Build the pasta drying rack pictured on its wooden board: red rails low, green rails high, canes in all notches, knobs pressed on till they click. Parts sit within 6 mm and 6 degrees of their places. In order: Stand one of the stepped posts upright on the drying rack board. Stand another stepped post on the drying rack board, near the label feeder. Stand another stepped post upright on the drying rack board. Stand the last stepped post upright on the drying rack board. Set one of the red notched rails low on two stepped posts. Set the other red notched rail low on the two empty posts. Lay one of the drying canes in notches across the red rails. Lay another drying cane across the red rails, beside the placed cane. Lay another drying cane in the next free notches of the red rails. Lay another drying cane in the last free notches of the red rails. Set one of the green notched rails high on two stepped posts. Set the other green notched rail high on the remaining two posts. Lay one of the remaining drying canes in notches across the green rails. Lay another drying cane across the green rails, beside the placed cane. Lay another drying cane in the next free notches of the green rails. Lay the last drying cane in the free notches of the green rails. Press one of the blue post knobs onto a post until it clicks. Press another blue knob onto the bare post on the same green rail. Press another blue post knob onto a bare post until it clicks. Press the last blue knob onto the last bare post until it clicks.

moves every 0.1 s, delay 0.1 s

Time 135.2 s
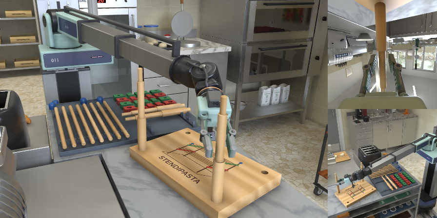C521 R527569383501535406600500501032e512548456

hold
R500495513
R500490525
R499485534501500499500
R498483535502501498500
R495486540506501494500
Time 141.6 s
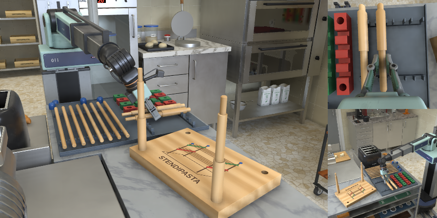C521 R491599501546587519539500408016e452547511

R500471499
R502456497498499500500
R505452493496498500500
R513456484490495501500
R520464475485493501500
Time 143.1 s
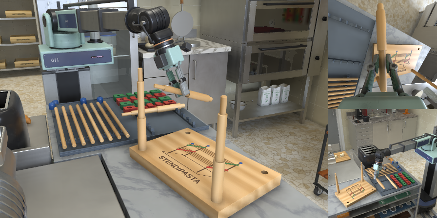C521 R514568471536591480568460438016e477518503

R529479463480488507500
R529481463480489508500
R529485461480489509500
R530489461480490509500
R530493461480490510500
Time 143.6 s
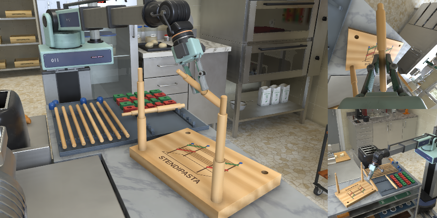C521 R526560456531586460581454463016e491513498

R530495460480491510500
R530496459480491511500
R530496459480491511500
R531496460481491512500
R530496460481492513500
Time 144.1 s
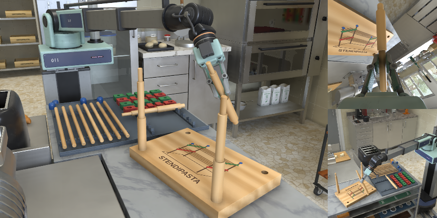C521 R539558439525576440591461487016e506516492

R530495460482493514500
R530494460482493514500
R530493460482493515500
R530494461482493515500
R529498462483494515500
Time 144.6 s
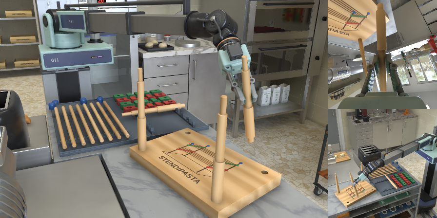C521 R551556422518563425598479506016e522520484

R527504464484495515500
R521513471487496512500
R515519479491497509500
R508516489
R504510496
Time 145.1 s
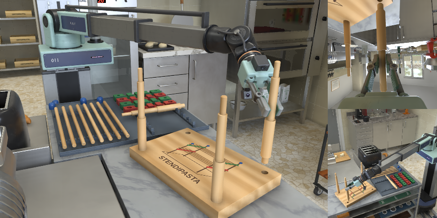C521 R561559409513551415599499514016e535530476

hold
hold
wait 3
R499505500
R499511500
R499516500499500500500
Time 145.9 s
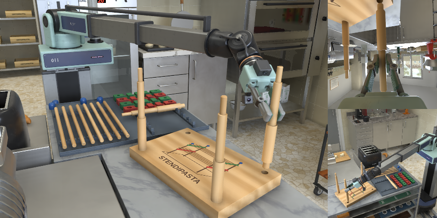C521 R561561409512550414599500514016e536533475

R499517500
R500517500
R500516500
R500512500
hold
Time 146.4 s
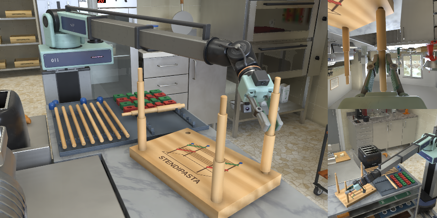C521 R561568409512549414599500514016e536539476

hold
hold
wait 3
R500501500501500500515
hold
hold
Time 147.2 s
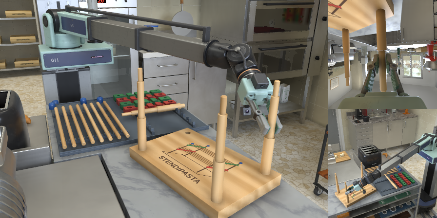C521 R561569409513549414599500514017e536540476

hold
hold
hold
hold
R498493512
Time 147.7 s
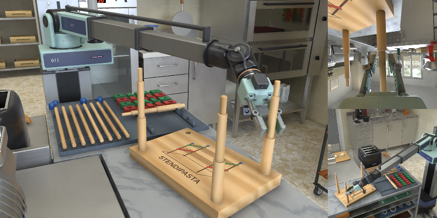C521 R561569409513550414599500514031e536540476

R496487523
R494480531
R492479532502501498500
R485484536506503495500
R477489541511505490500
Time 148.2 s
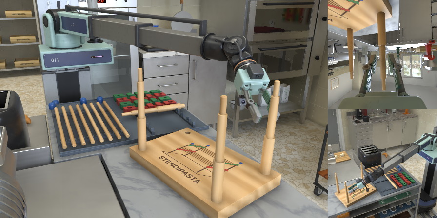C521 R559564417513550414599499514031e534535483

R470496545515507487500
R468503543517508485500
R468510540518508486500
R468512539518509486500
R468512539518509486500
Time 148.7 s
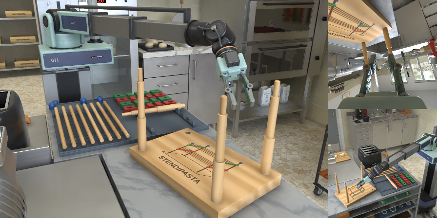C521 R548563434515563424598481503031e522527495

R467511540519510487500
R467510540519510487500
R467508541519511488500
R467508542519511489500
R467508542519512489500
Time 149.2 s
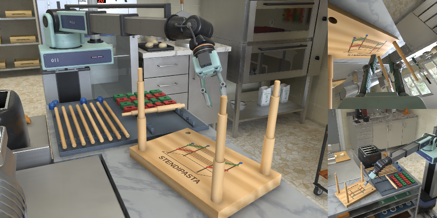C521 R535567451519578440592464483031e506524503

R467508542519512490500
R467508542519513490500
R467509542519513491500
R467510542520513492500
R467511541520513492500
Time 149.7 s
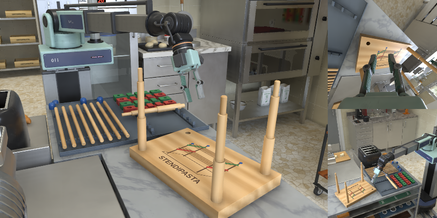C521 R521571468523588459580459457031e491522510

R468511541520513493500
R468510540520513494500
R468509540520514494500
R467508540520514495500
R467507541520514496500
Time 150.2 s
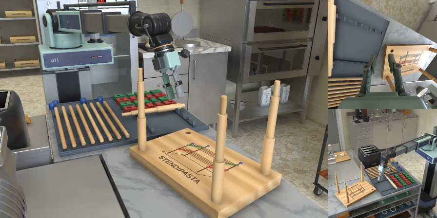C521 R508575485527594480566467432031e476523516

R467506541520514497500
R467507541520514497500
R468510541520514498500
R469515539519513499500
R475522531516510499500
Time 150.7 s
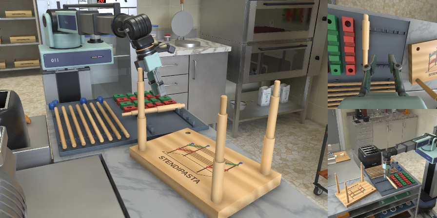C521 R494578502530595501548486413031e462525522

R483527522511507500500
R491521512507504500500
hold
R499504501
hold
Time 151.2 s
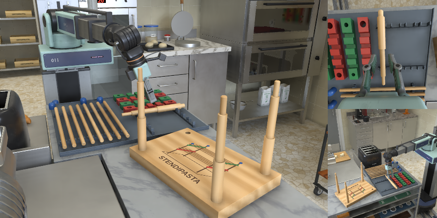C521 R487586511531594513539500408031e455533524

hold
hold
hold
R500510500
R499520500499499500500
R499528500
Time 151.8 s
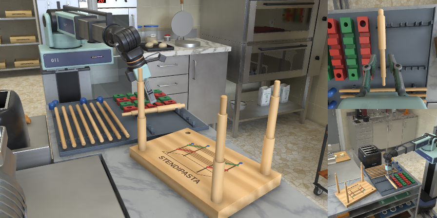C521 R487588511531594514539500408031e455533524

R499529500
R500524500
R500520500
R500512500
R500506500
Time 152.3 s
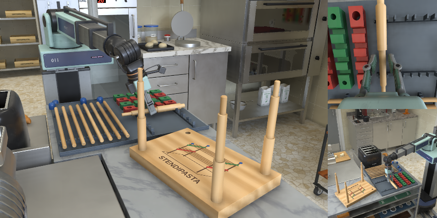C521 R487598511531594513539500408031e455542524

hold
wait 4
R500500500500500500469
hold
hold
hold
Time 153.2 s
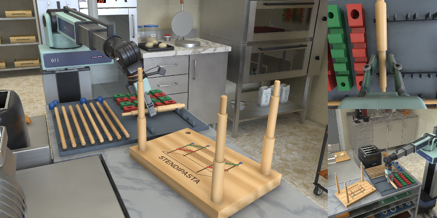C521 R487599511531594513539500408026e455543524

hold
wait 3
R500485500
R500470500
R502457498498499500500
R503454495495498501500
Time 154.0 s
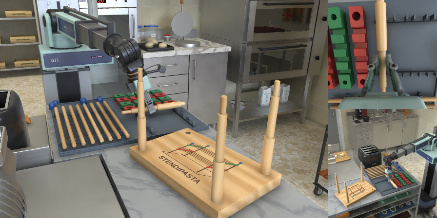C521 R487596511531594513539500408016e455540525

R507460489490496503500
R511468484485494506500
R514477481481492507500
R516483479479491509500
R515485478479491509500
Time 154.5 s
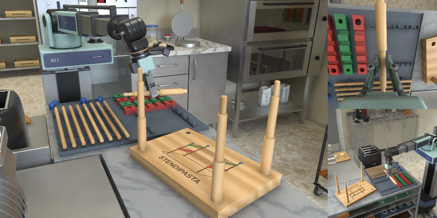C521 R490580507526597501545489412016e460526527

R516484477479490510500
R515481477479490510500
R516478477479490510500
R515476478480491511500
R516475478480491512500
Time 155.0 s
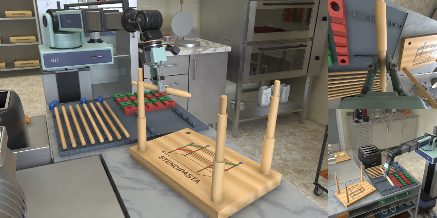C521 R496573498514596474560471425016e472520531

R515475478480491513500
R516475478480490513500
R515478477481491514500
R516482477481491514500
R516486476482492515500
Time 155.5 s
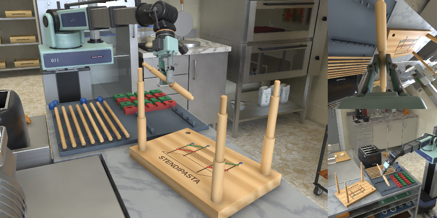C521 R502563488502586450575465444016e483516534

R516490477482492516500
R516491477482493516500
R515493477482493517500
R516494477483493517500
R515495477483494518500
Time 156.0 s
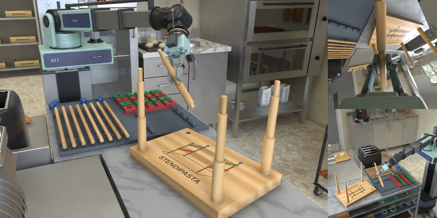C521 R509558479491570429587471461016e495520535

R516495477484495518500
R515495478484495519500
R516498479485496519500
R514502480486497518500
R512510484488498515500
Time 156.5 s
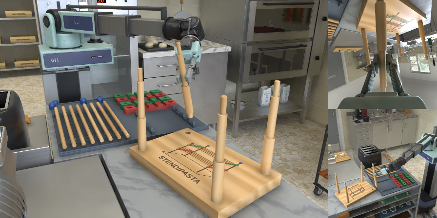C521 R515556469481548414596488473016e506529534

R508517488491498511500
R505515493
R502509497498499503500
hold
hold
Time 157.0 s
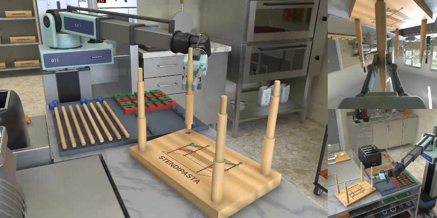C521 R519561464477534409597500476016e512540532

hold
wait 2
R499506500
R499512500499501500500
R499516500
R500517500
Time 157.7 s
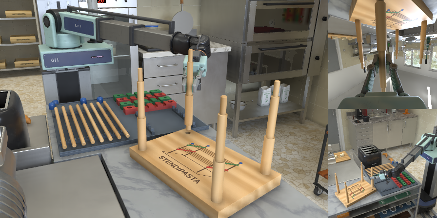C521 R519562464477534409597500476016e512542532

R500516500
R500516500
R500511499
R500506500
hold
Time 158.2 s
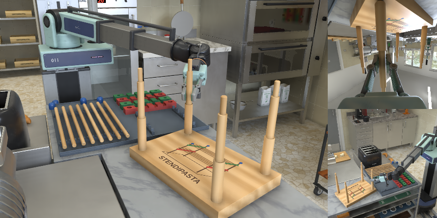C521 R518569464477533409597500475016e512548532

hold
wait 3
R500502500501500500533
hold
hold
hold
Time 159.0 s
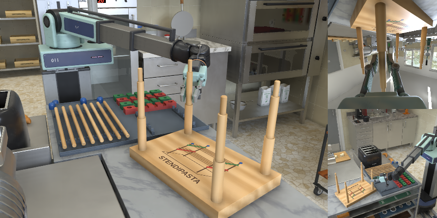C521 R519570464477534409597500475034e512548532

R500499500
hold
hold
hold
hold
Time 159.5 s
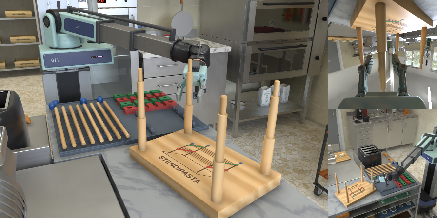C521 R519570464477534409597500475049e512548531

hold
hold
hold
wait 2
R503495512
R506490524
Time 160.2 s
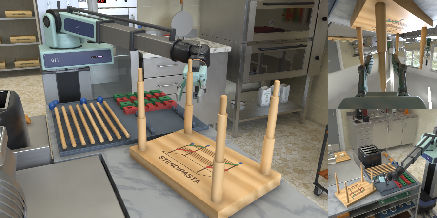C521 R519570464477534409597500475049e512548531

R508485532500500498500
R506484532500501496500
R503487529499502490500
R501491528499504485500
R499496526499505480500
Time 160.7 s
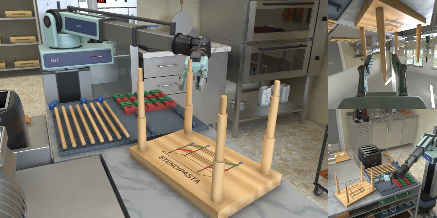C521 R521564476478535409596494474049e513543541

R497500522500506477500
R496504519500506476500
R495506518501506475500
R495508517501507476500
R494508517501507476500
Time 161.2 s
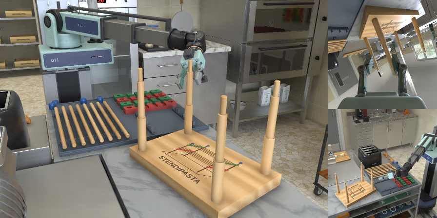C521 R520565485483541411587463466049e509540549

R494508516501507476500
R494507517501507476500
R494507517501508476500
R495506517502508476500
R495506518502509476500
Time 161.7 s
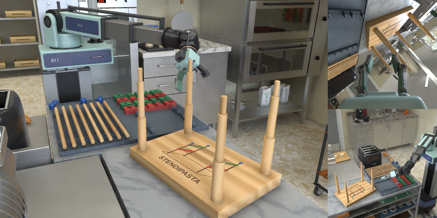C521 R517568492489547413565437458049e503540555

R495505518503509476500
R495505519503509476500
R495505519503509476500
R495505519503509477500
R495505519503510477500
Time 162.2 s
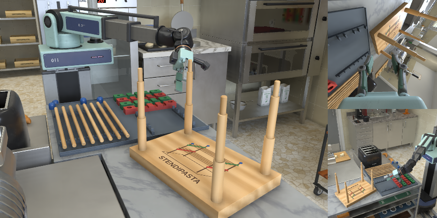C521 R515570500495553415534421449049e497538561

R496505519504510477500
R496506519504510477500
R495506519504510477500
R495506519504510477500
R495507519505510477500
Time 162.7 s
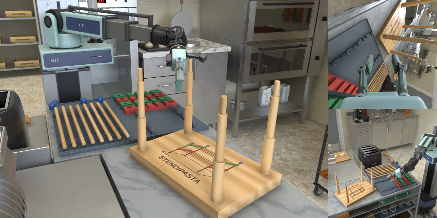C521 R513572508502558418499418442049e492538567

R495507518505511478500
R495507518506511478500
R495507517506511478500
R494507518506511478500
R494507518506511478500
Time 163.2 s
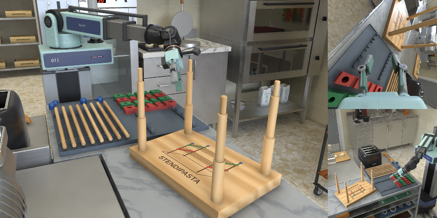C521 R511575515509562422465429439049e485538572

R495506518507512479500
R495505518507512479500
R495504518508512479500
R495504518508512479500
R495503518508512479500
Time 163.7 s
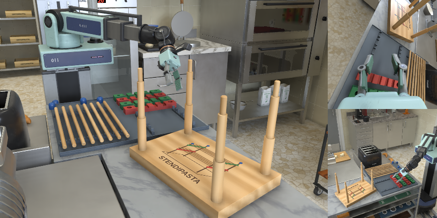C521 R509577523516566426436450442049e479538577

R495504518508512479500
R495505518508512479500
R495506518508512480500
R495508518509512480500
R496511518509512481500
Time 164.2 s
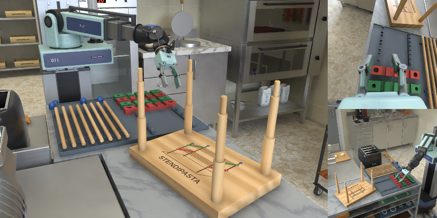C521 R507579530523568430415479451049e473539582

R496517515508510484500
R497522511506508489500
R498518506
R499510503502502497500
R500503501
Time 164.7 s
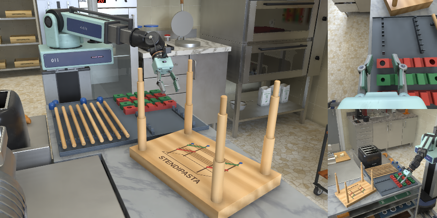C521 R506586535528569434408499461049e468543585

hold
hold
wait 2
R500512500
R500524499499500500500
R500530499
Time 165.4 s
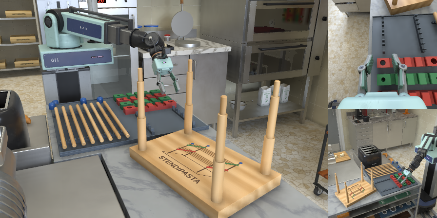C521 R506587535528570434408500461049e468544585

R500527499
R500517500
hold
hold
hold
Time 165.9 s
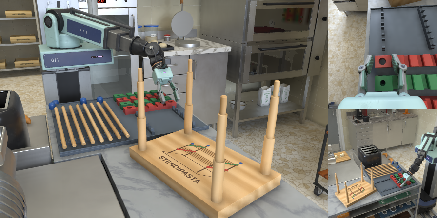C521 R506597535528569433408500461049e468552585

hold
R500500500
hold
hold
R500500500500500500460
R500500500500500500460
R500500500500500500460
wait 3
R500500500500500500460
R500500500500500500490
R500500500500500500490
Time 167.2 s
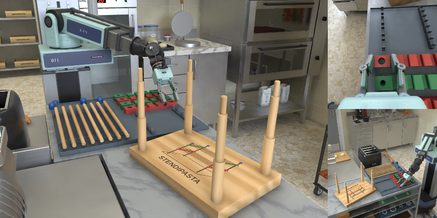C521 R506597535528569433408500461044e468552585

R500500500500500500490
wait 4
R500484500
R501468498
R504449492500500501500
R507440483500499501500
R512437473
R515438466499498501500
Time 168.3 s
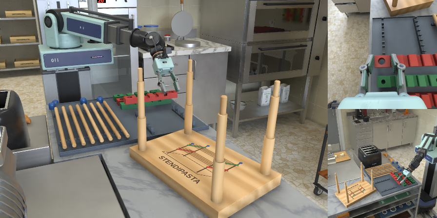C521 R507583533528570434408500461044e469541583

R517442462499498501500
R517450462499497501500
R512466473
R507482485
R502494496499500500500
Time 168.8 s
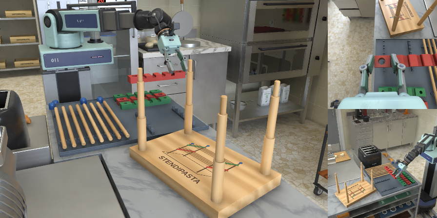C521 R513561519529570435409499458044e476523570

hold
hold
hold
R501490498
R503478494
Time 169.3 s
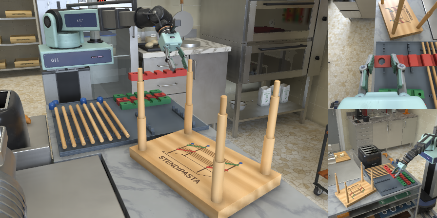C521 R513559518529569434409498458044e476522569

R508465484499499501500
R514458472499498501500
R519458460499497501500
R523461451499497501500
R525466446499497501500
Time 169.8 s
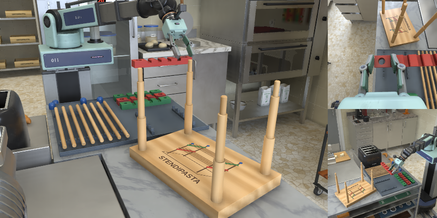C521 R518545508530569435410497456044e480511562

R526471443499496501500
R527473442499496501500
R526475442499496501500
R525478445499497501500
R523482447499497500500
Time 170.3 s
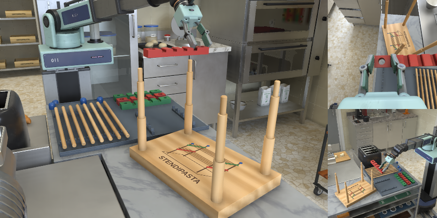C521 R529533485533569436413496451044e491500540

R523485447499497500500
R523488444499497499500
R524491440500497499500
R526494438500496499500
R526496436500496499500
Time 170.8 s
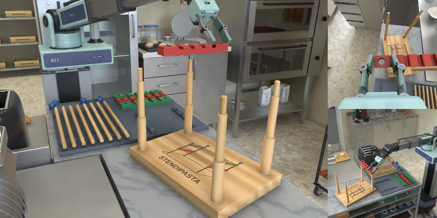C521 R539528462536569437415496448044e500494517

R526497436500496499500
R525497436500497498500
R525497436501497498500
R526495436501497498500
R526494436500496499500
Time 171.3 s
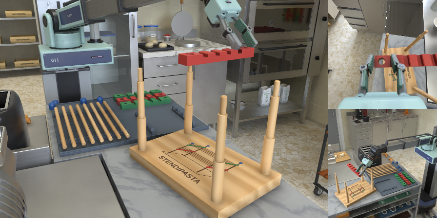C521 R549526435540569439418498443044e509492490

R525497438500496499500
R524503442
R518513454500498499500
R513520468
R506517484
